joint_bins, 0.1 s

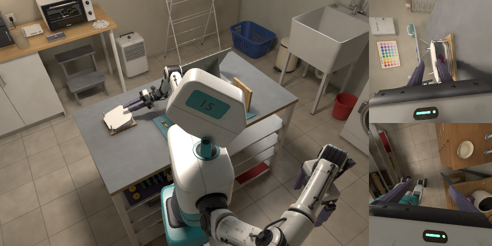R joints -16 138 46 101 140 -98 41, 359 -254 1238, 0 0 -100, 0 -100 0, 128. L joints 15 105 -112 73 -78 69 -118, -263 696 946, -95 -7 -30, 29 11 -95, 41. Torso joints 388. Base. Camera -102 -650 2132, 10 69 -72, 98 -18 -4

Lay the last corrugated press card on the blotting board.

128 128 128 128 128 128 128 255 128 128 128 128 128 128 128 123 128 128 128 128
